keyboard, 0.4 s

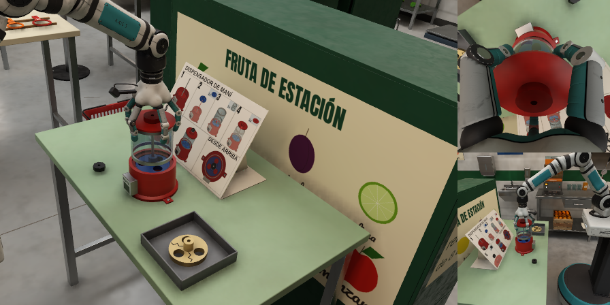R -159 638 1100, 1 100 0, 60 0 80, 111, tips 0 -64 146, 59 -19 147, 36 51 147, -37 52 147, -63 -20 147. Camera 843, 5 54 84, 100 -9 0

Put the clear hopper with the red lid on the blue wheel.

> f4 x15
